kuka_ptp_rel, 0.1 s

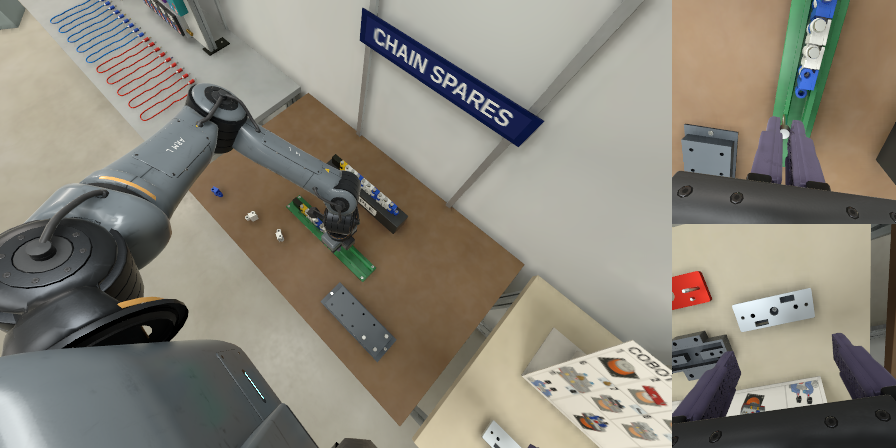R joints -58 123 0 107 -26 2 127, 340 -486 187, 0 0 -100, 0 100 0, 94. L joints 64 42 -105 100 -60 -24 55, 375 216 109, 0 -1 -100, 100 2 0, 11. Torso joints 673. Base. Head 47 69. Camera 198 41 920, 25 27 -93, 73 -68 0

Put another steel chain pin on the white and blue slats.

R: PTP_REL {A1 -0.23, A2 0.02, A3 0.11, A4 -0.11, A5 0.09, A6 -0.02, A7 0.00}
L: PTP_REL {A1 0.31, A2 1.17, A3 -0.52, A4 -1.09, A5 1.09, A6 1.08, A7 -2.16}
L: GRIP(0.4)
SET_torso({t1 0.9})
